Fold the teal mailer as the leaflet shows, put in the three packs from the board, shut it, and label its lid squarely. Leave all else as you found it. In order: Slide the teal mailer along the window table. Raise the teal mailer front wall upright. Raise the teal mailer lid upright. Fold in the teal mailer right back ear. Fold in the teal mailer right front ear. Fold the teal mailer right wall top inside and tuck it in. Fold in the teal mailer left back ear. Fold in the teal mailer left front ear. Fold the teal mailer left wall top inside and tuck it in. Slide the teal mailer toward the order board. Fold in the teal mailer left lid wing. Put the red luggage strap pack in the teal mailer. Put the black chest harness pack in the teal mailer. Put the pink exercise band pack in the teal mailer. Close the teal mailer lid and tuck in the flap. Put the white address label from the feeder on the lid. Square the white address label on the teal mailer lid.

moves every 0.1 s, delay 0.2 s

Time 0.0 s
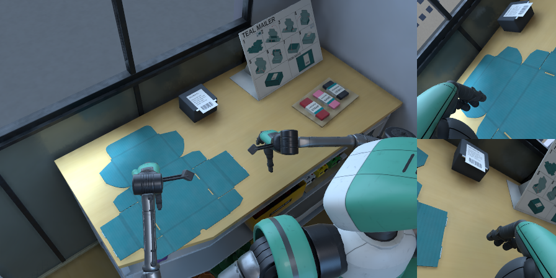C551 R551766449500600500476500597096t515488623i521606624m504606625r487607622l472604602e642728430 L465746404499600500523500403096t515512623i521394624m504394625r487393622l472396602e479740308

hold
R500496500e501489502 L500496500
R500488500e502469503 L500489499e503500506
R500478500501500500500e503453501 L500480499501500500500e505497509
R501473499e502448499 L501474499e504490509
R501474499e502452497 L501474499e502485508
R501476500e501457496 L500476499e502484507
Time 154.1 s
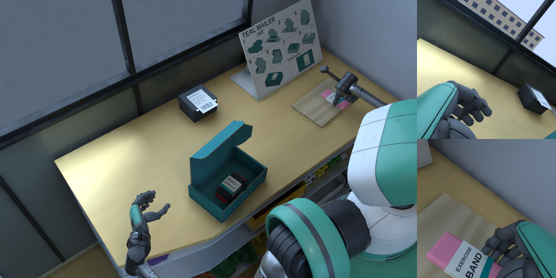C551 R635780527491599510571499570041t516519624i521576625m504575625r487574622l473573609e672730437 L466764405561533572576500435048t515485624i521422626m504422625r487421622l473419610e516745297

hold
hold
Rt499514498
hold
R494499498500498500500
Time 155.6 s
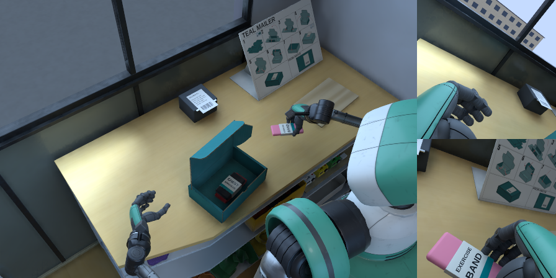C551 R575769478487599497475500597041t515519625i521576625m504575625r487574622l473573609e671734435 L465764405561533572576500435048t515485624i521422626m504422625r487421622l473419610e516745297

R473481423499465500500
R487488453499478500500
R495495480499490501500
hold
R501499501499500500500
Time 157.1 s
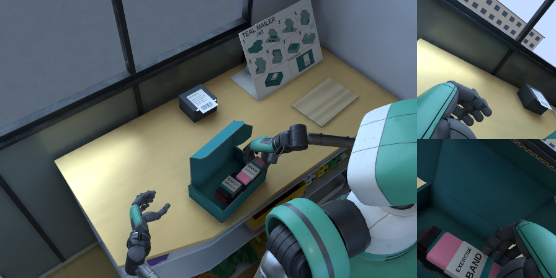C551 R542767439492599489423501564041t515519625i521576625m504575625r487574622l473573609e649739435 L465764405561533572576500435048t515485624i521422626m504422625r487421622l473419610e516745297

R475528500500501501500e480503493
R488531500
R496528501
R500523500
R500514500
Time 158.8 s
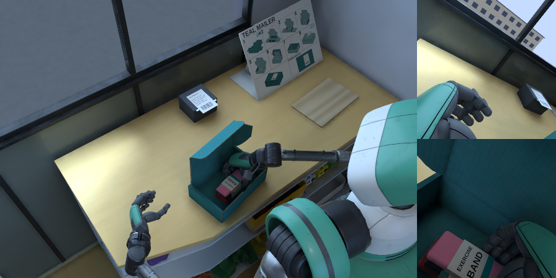C551 R526788439491599489423500564056t514512625i521582625m504584625r487582622l473583609e635743429 L465764405561533572576500435048t515485624i521422626m504422625r487421622l473419610e516745297

hold
hold
R500494500
R500488500t500501500 L500499500
R502477501500499501500m500499500 L501498500
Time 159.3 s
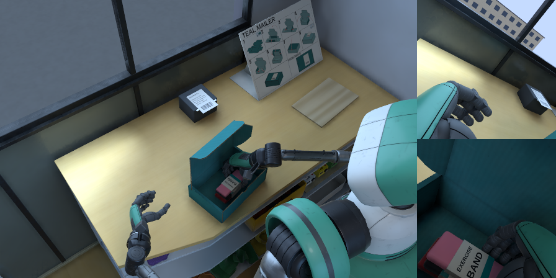C551 R526788439491599489423500564055t515512625i521582625m504582625r487582622l473583609e635743429 L465764405561533572576500435048t515485624i521422626m504422625r487421622l473419610e516745297

R506467501499498502500m501500500r500499500 L502497501500500502500
R517459504497495506500t500505500i500497500m500499500 L504493503499501506500e497495495
R527456506496492511500t500501500i500498500m500498500l499499500 L507489505499502510500
R536454510495490515500t500504500i500498500e554488513 L510485507499503514500
R541454513494489516500t500499500r500499500 L512484508499504515500t500499500r500501500l500501500
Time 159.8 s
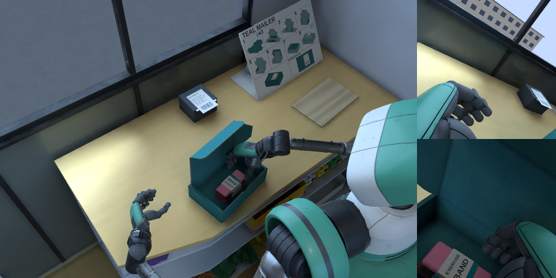C551 R530772440485598486420497560052t515515625i521580625m504582625r487581622l473583609e639741433 L466762406560537571576504435048t515485624i521422626m504422625r487421622l473419610e516744297

R540456518493488517500 L512484509500506515500
R536460521493488518500t500499500m500499500r500499499l500499500 L511485508502507514500
R529464526493488518500 L510485508504507514500
R521470531493488518500r500499500l500499500 L510485508505508514500
R510477536493488518500t500501500i500499500m500499500 L511486508506509513500
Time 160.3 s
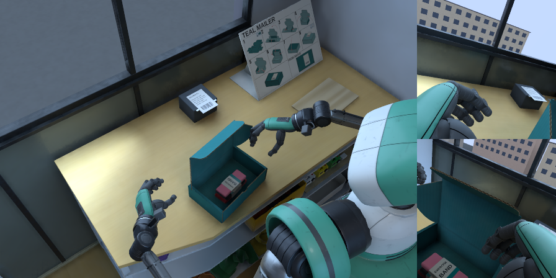C551 R548750448462588472414477545050t515515625i521579625m504580625r487580622l472582609e667733437 L472755409555551567566523428047t515484624i521422626m504422625r487421622l473420610e514742295

R501484539493489518500t500500499r500499500l500499500 L511487509507510513500
R489493539493489518500t500505500i500497500m500499500 L512488509509510512500
R480502537494489518500t500501500i500499500 L512489509510510511500
R473509532495491517500 L512491509510509510500
R471514526496493514500 L511493509509508508500
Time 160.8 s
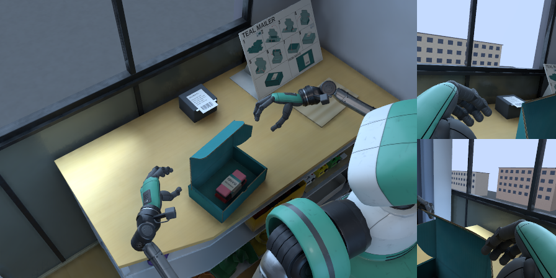C551 R549741466445568452417454531046t515517624i521578625m504578625r487579621l472581609e666734437 L478748414553555565545546424047t515484624i521422626m504422625r487421622l473420610e514746300

R476513518498495510500 L509495506507506506500
R484510511499497506500t500499500 L507496503504504504500
R493506506
R498502502500500500500 L502499500
R500500501500500500500
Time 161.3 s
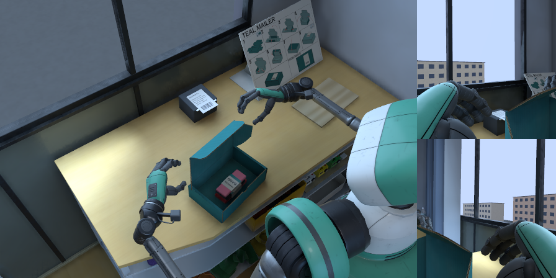C551 R537745475439554442424440525047t515516625i521578625m504578625r487579621l472581609e640735438 L482746417553554565531560426047t515484624i521422626m504422625r487421622l473420610e516749306

R500500500
hold
L500500501
R498499497 L503499503501500500500
R495499493 L506499507
R490499488 L510499512e498500502
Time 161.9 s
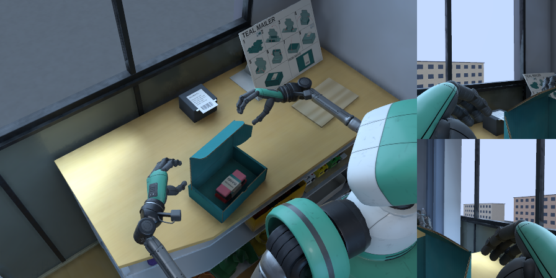C551 R537746476439554442424440525047t515516625i521578625m504578625r487579621l472581609e639735438 L483746417553554565530560426047t515484624i521422626m504422625r487421622l473420610e516749306

R486499485 L513499516
R485500484 L514499517
R486500485 L514500516
R489501487 L512502512t501500500
R493503489501500501500 L511503508501500501500
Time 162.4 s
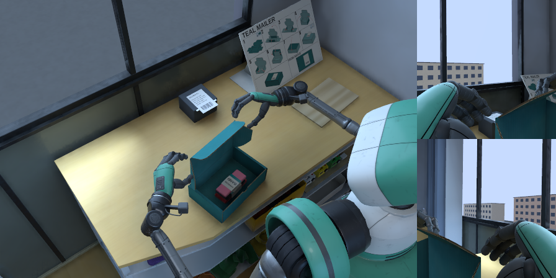C551 R532745471439554442424440525048t515516624i521578625m504578625r487579621l472581609e638737436 L487745423554553566530561426047t514484624i521422626m504422625r487421622l473420610e515750308

R499506490503500504500 L510505501503500503500
R505507491506500507500t500501500 L510507496506500506500
R511507489509500510500t500502500 L512508490509500509500t501499500
R514508486511500512500 L515508487511500512500
R516509484512500513500t501502500 L517508485512499514500t501499500
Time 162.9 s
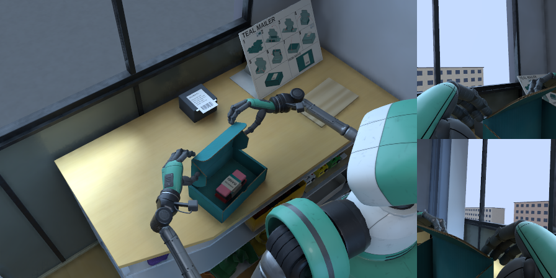C551 R529747465436553444427435522049t515515625i521578625m504578625r487579621l472581609e638741433 L493747426551553568527565429048t514485624i521422626m504422625r487421622l473420610e519752309

R516511484513500514500i500498500e514517481 L517510485513500514500i501501499
R515512485513500514500i500497500 L517512486513500514500
R514513486513500514500 L516513487513500514500t502499500i500502499e526503497
R514514486513499514500 L515514487513500514500e518500493
R513516486513499514500i500497500 L514516487513501513500i500503500e514499493
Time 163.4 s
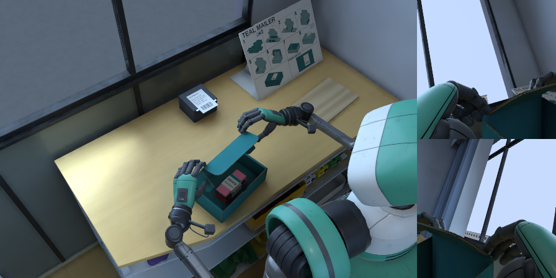C551 R537751458424548456444417506049t515515625i521580626m504578625r487579621l472581609e645749423 L500751419539547579510583445048t515484624i521421625m504422625r487421622l473420610e536758308

R512517487512500514500t500502499i500496499 L513517488513501513500e512499495
R511518488512500514500 L512518489513500514500e508499496
R510519489513499514500 L511519491513500514500e505499498
R509519491513499513500 L510520491512500513500t501500500i500503500e502500499
R509518493512500512500 L508518492511500512500i500504500e499499499
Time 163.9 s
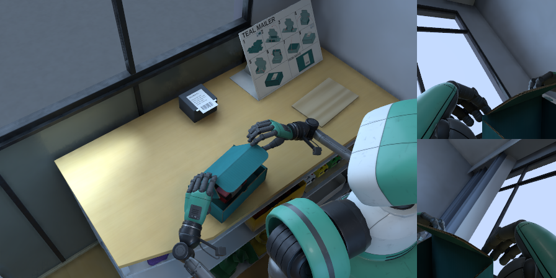C551 R543759452413536466466407486048t515515624i521578625m504578625r487579621l472581609e646755414 L507759413528536589488593467047t515484624i521421625m504422625r487421622l473420610e544757304

R508515495509500510500t501503500i500498500 L506515493509500510500e498500499
R507503499504499504500 L502503493503501504500e494497494
R506493502498499498500t501503501i500499501 L498493494497501498500e494494488
R505488504495500495500 L496488495495500495500e495493488
R504490503495500495500t500500501i500501500 L496489496496500495500
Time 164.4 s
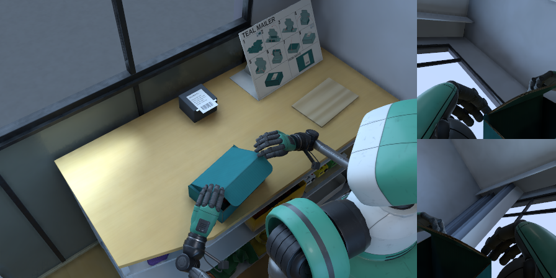C551 R547766449408526471483406470047t515515624i521576625m504578625r487579621l472581609e644756412 L510766410522524594471594483047t515484624i521422625m504422625r487421622l473420610e544757303

R502494502t500498500i500502500 L498493498498500497500t499500500
R500498501499500499500 L499497499499500499500i500501500
hold
L500500500i500499500
R501499500 L500500500t500502500i500497500m500498500r500498500l500498500
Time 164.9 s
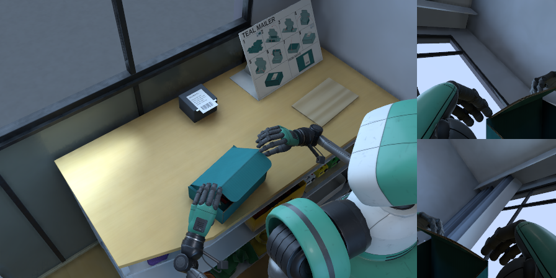C551 R549762450410530469478406475047t515516625i521578626m504578625r487579621l472581609e648756412 L509762408525529592477595477046t515484624i521424625m504422625r487421622l473420610e543754299

R501496503498500498500 L497497500498500498500i499496500
R501493507496500496500 L492493499496500496500t500502500i500497500m500498500
R501487512493500493500 L486488497493500492500t500504500i500495500m500497500r500497500l500496499
R501482515490500490500 L482484496490500489500t500503500i500497500m500498500l500498499
R500478517489500486500 L479483497488500488500t500505500i500495500m500496500r500495500l500496500
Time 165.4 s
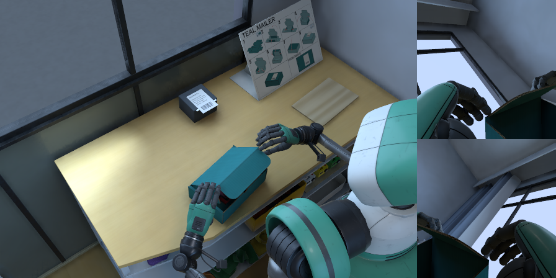C551 R549760451411531468475406478048t515516624i521578626m504578625r487579621l472581609e648755413 L508760407526531592480594474051t515486624i521420625m504420625r487420622l472418610e541754298

R499478516489500484500 L480486498486500489500t500502500i500499500m500498500r500498500l500498500
R498480514490499481500 L482493501484500490500t500505500i500497500m500495500r500496500l501498501e470483486
R495482510491497478500 L485499503483501491500t500502500i500499500m500498500r500498500l500498500e467480487
R493483508492496476500 L486504504482501491500t500505500i500496500m500495500r500495500l500496499e465478491
R492483507492497476500 L487506505482501492500t500502500i500498500m500498500r500498500l500498499e464477494
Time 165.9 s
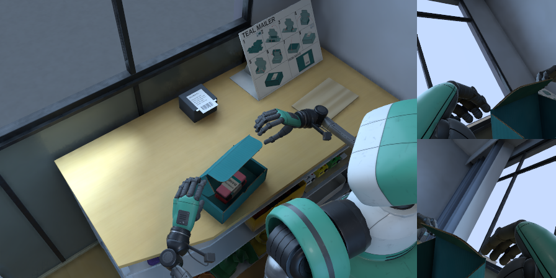C551 R549751459421547460451413494048t515516624i521578626m504578625r487579621l472581609e653751421 L498754406533546583497588453060t515491624i521415625m504416625r487415622l472413609e530747292

R493484506492497476500 L488508506481502493500t500505500i500495500m500495500r500496500l500494498
R492484506492496476500 L488508506481502493500t500502500i500498500m500498500r500498500l499495499
R492484506492496475500 L487506506481501493500t500505500i500495500m500495500r500495500l499493498
R491485506492496475500 L487507505481501492500t500502500i500498500m500498500r500498500l500497499
R491485506492496475500e475464522 L487507506481502492500t500505500i500495500m500496500r500496500l500496498
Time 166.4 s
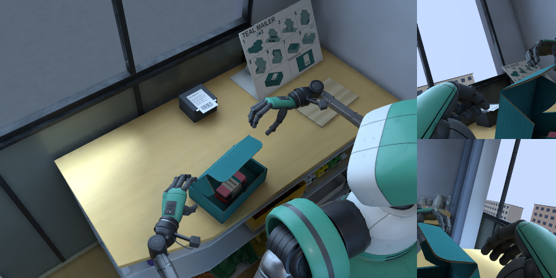C551 R546744462450568447419441500048t515516624i521578626m504578625r487579621l472581609e652738436 L492759408544565562507567426071t515496624i521410625m504410625r487410622l473409609e510735289

R491485505492496476500e471463519 L487507507482502493500t500503500i500498500l500498499
R490486504493497477500 L488508507482502493500t500505500i500496500m500495500r500495499l500496498
R489487501494499479500 L490509508482501493500t500502500m500497500r500497499e469469524
R483488492499504484500 L492511512483501493500t500504500i500495500m500496500r500495500l499494497e473475528
R476490482504509490500 L495513516484501494500i500497500r501497500e481491531
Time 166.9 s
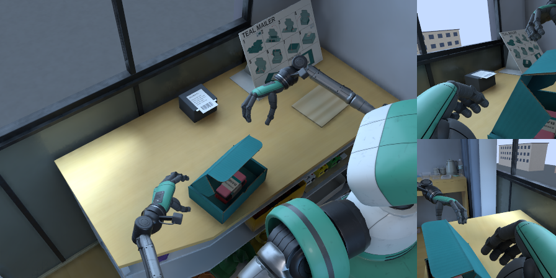C551 R544737464483574435403477499048t515516624i521578626m504578625r487579621l472581609e638720447 L487763410554574539511540409080t515501624i521406626m504406625r487405622l473407608e492720296

R470493472510514496500 L498515520485501494500t500504500i500496500m500496500r501496500l499494497e490510533
R466494465514518501500 L502517523486501495500i500498500
R464494461516520504500 L505518525487501495500t500503500i500497500m500496500r500496500l499494497
R465494461515520504500 L506517525488501495500l499494497
R469497465515520504500 L508515521489501496500t501503499i500498499m500497499r500497500
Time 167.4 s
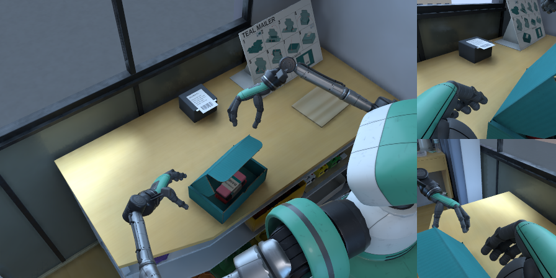C551 R530733454487581443402497517048t515516624i521578626m504578625r487579621l472581609e636716448 L485771418565575513511507401093t515507624i521399625m504400626r488399621l473403606e484718312

R474500469515519504500 L509514517491501497500i500498500m500497500l499496498
R479501473514518504500 L510513513493500498500l500497498
R483502477512516504500 L510511509494500498500t500501500
R487502484509513503500 L507508506496500499500
R492502490506509502500 L505505504497500499500
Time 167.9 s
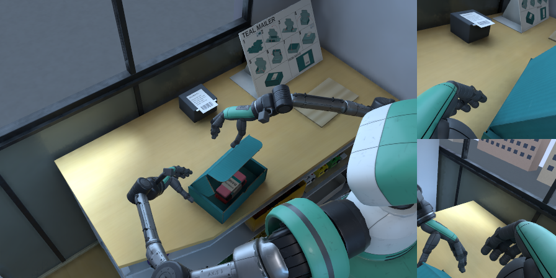C551 R514732438467591475413482546048t515516624i521578626m504578625r487579621l472581609e633715448 L489779428571571498509488401096t515510623i521396625m504395625r488395622l472398604e485727328

R496501496
R499500499501501500500 L501501501
hold
hold
hold
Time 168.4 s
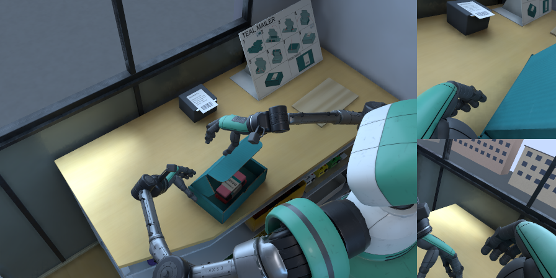C551 R510733433462592488421474555048t515516624i521578626m504578625r487579621l472581609e629717446 L491782429572569494509483402096t515511623i521396624m504395626r488395622l473400604e486728331

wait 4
R503503498 L502500499t500501500i500499500r500498500l499496498
R506508494 L504502498m500499500
R510515489 L507504497t500501500i500499500l499496498
R513519486 L510505497
R513521487501500500500 L510505497
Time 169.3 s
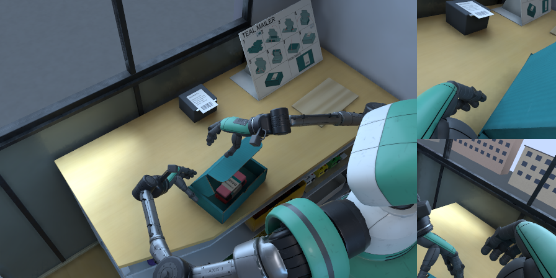C551 R512735432462592489421474555048t515516624i521578626m504578625r487579621l472581609e630718446 L492783429572569494509483402096t515512623i521394624m504394626r488393622l472397603e486728331

R512520489 L508504498500500501500
R510519490 L506503498
R510520490500500501500e511509497 L504501499
R508521492502500503500t499499500 L502500499
R507522494503500504500
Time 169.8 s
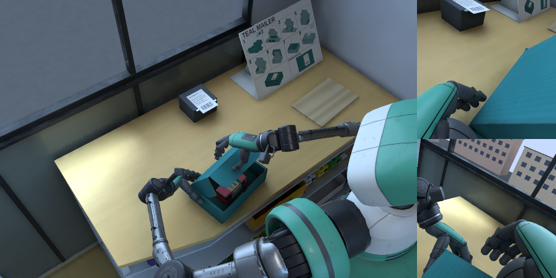C551 R518745426462592489421473555047t515516624i521578626m504578625r487579621l472581609e635725444 L496785428571570494509483402096t515512623i521394624m504394626r488393622l472395602e486729328

R504524497t499499500
R501524499
R498524502499500498500
R496524504498500497500t499501500
R497524504t499502500
